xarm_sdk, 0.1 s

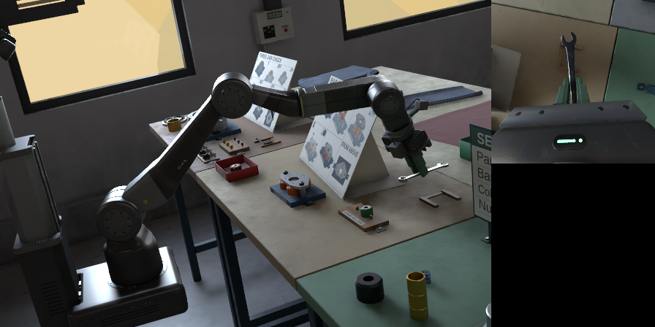R 811 -215 109, 37 6 -93, 33 -94 6, 12. Base. Camera 116 -1507 697, 18 93 -33, 95 -25 -17
arm.set_servo_cartesian([811.2, -215.2, 108.6, 176.1, -21.4, 20.5])
arm.set_gripper_position(96)
base.move(0.0, 0.0, 0.0)

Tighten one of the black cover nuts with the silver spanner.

arm.set_servo_cartesian([760.3, -221.7, 109.1, 176.7, -17.0, 35.8])
arm.set_gripper_position(1)
base.move(0.0, 0.1, 0.0)
